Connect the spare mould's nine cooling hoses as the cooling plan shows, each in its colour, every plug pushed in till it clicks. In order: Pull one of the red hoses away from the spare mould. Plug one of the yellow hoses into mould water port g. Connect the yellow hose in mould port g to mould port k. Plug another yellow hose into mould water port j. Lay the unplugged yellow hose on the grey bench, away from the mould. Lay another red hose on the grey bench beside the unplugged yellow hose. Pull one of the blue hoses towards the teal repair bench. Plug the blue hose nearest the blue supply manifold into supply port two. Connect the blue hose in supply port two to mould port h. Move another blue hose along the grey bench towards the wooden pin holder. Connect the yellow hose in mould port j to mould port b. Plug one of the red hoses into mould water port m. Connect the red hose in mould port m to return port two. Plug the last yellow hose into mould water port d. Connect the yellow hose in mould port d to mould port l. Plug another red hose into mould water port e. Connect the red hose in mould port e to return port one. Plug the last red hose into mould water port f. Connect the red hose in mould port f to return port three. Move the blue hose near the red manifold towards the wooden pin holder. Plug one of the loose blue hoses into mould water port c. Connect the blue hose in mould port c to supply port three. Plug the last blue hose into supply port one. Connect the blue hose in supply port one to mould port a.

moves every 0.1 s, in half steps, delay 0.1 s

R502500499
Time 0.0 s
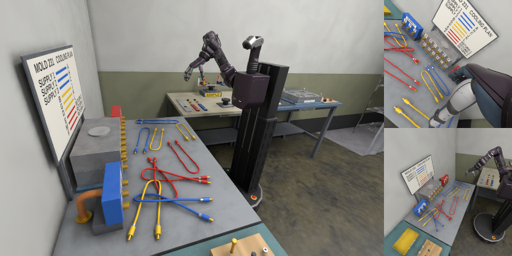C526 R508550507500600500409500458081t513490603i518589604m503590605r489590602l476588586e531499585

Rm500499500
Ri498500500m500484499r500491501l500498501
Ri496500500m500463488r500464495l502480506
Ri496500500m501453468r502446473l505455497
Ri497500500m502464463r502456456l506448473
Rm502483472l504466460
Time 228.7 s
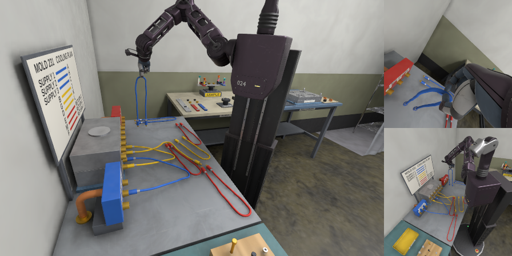C526 R434552505497600499473500596002t514526591i516542592m506538553r491536547l482535543e491468508

hold
hold
hold
hold
hold
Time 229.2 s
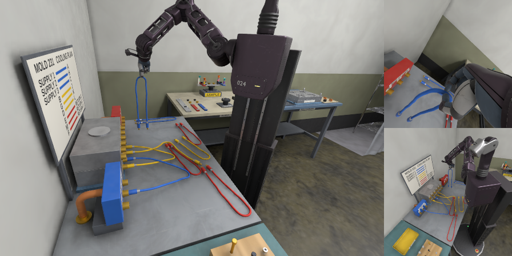C526 R434552505497600499473500596002t514526591i516542592m506538553r491536547l482535543e491468508

hold
hold
hold
hold
hold
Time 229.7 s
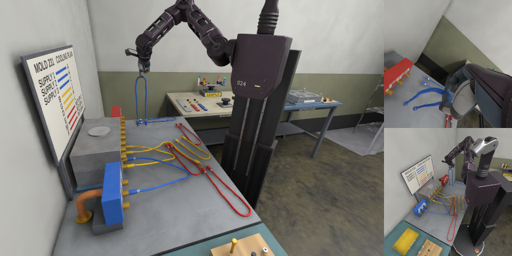C526 R434552505497600499473500596002t514526591i516542592m506538553r491536547l482535543e491468508

hold
hold
hold
hold
hold
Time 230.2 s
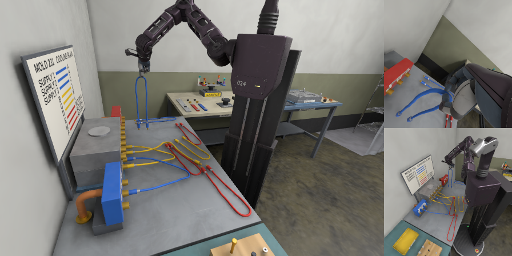C526 R434552505497600499473500596002t514526591i516542592m506538553r491536547l482535543e491468508

hold
hold
hold
hold
hold
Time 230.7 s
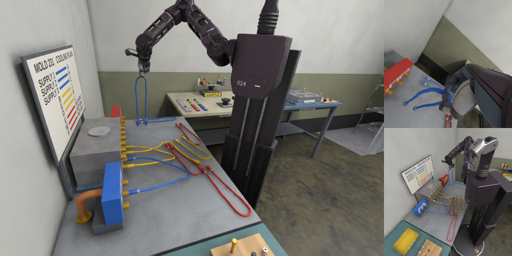C526 R434552505497600499473500596002t514526591i516542592m506538553r491536547l482535543e491468508

hold
hold
hold
hold
hold
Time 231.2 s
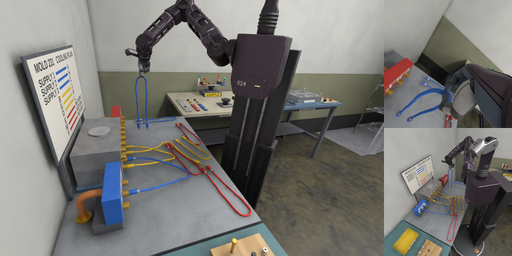C526 R434552505497600499473500596002t514526591i516542592m506538553r491536547l482535543e491468508

hold
hold
hold
hold
hold
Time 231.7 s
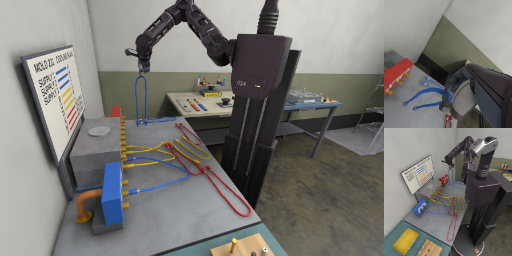C526 R434552505497600499473500596002t514526591i516542592m506538553r491536547l482535543e491468508

hold
hold
hold
hold
R503496497497500499500
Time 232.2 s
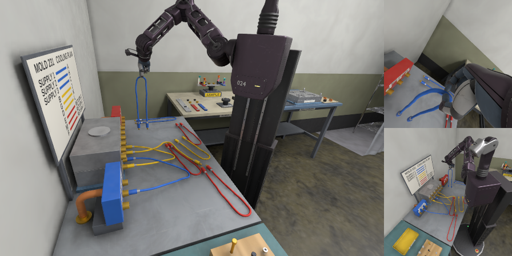C526 R434552505497600499473500596002t514526591i516542592m506538553r491536547l482535543e491468508

R503494497493500499500
R504488494485498500500
R505484491478498500500
R506480489471498499500
R505476487464496498500
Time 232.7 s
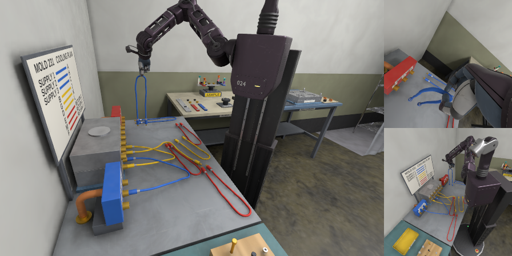C526 R434551504497599489472510596002t514526591i516542592m506538553r491536547l482535543e495468510

R506472484455496497500
R509468481449498497500
R511464474442500496500
R512462467437500494500
R515462457437500494500
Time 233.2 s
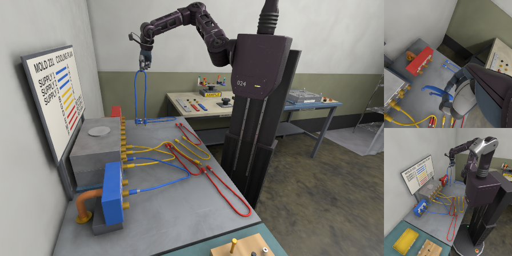C526 R436543498500586449471549582002t514526591i516542592m506538553r491536547l482535543e506473520

R518464445439500493500
R522468432444500491500
R524474423451500492500
R528478410458498492500
R530482401464494491500
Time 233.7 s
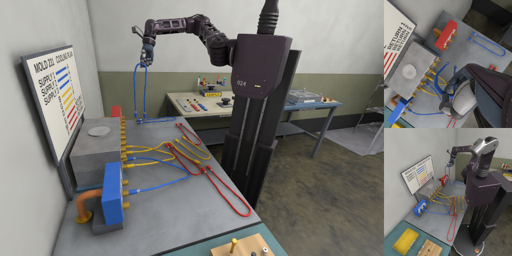C526 R441533483504548412476586546002t514526591i516542592m506538553r491536547l482535543e512485527

R532486394474490494500
R533490387481488495500
R537494376488484496500
R538498374493480499500
R538500372496476502500
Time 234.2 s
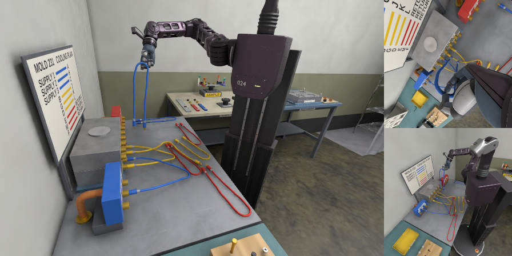C526 R450529454514526405478595523002t514526591i516542592m506538553r491536547l482535543e507489527

R537500370499472503500
R535500371502468504500
R537502370502466506500e395530435
R538502367504466509500e389552421
R537500370505466511500e386584404
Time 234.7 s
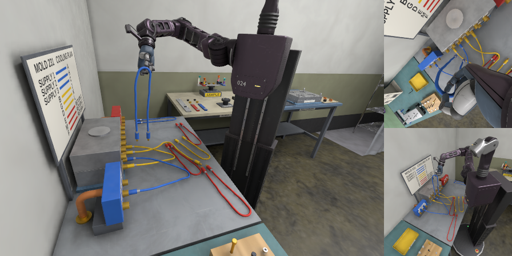C526 R460529421539526412470594515002t514526591i516542592m506538553r491536547l482535543e484491515

R537500370504466514500
R537500370502466516500
R538504372501468519500e433590339
R539508375503468523500e457536351
R539514386502470525500e476498374
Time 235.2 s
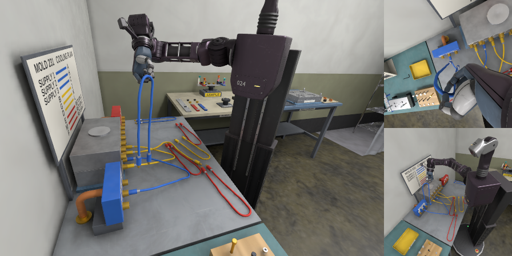C526 R469529387560536429455589507002t514526591i516542592m506538553r491536547l482535543e457518480

R536522400500472526500e487484401
R530530416497476525500e496480417
R526538426497480523500e500484433
R520548440498484520500e502486452
R517556452497486519500e502488464
